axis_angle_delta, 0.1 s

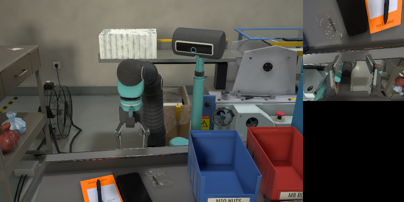R 446 275 85, 0 -1 -100, 75 -66 1, 68. Camera 989 896 576, -66 -65 -39, -70 71 0

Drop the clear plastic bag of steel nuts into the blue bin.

position: -0.5 4.8 -0.6; rotation: 0.05 0.04 1.00 7.5
